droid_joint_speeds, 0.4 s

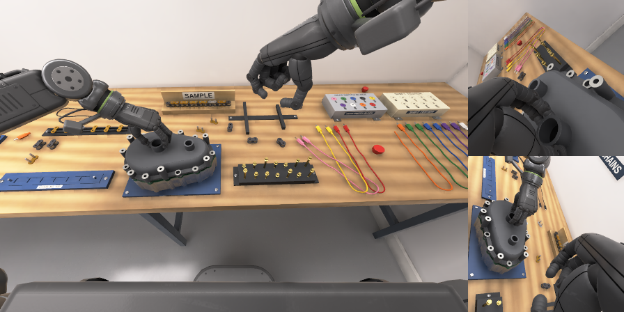R joints 133 49 -91 126 114 -65 29, 361 -61 1182, 0 0 -100, 61 79 0, 13, tips 14 21 90, 14 57 91, 5 37 62, -8 34 56, -18 32 50. L joints 98 70 -95 112 124 -64 -52, 432 206 1002, 1 -6 -100, -4 100 -6, 27, tips 13 -19 104, 19 -59 105, 5 -58 105, -8 -37 47, -18 -35 43. Torso joints 688. Base. Head 0 53. Camera 128 1 1350, 60 0 -80, 0 -100 0

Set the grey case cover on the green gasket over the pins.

[0.00, 0.00, 0.00, 0.00, 0.00, 0.00, 0.00, 0.84, 0.000, 0.000, 0.000, 0.000, 0.000, 0.000, 0.000, 0.000, 0.000, 0.000, 0.000, 0.000, 0.000, 0.000, 0.000, 0.02, 0.00, 0.03, 0.00, 0.01, -0.03, 0.03, 0.85, 0.000, 0.000, 0.000, 0.000, 0.000, 0.000, -0.001, 0.003, 0.000, 0.000, 0.000, 0.000, 0.000, 0.000, 0.000, 0.000, 0.000, 0.000, 0.000, 0.00, 0.00]
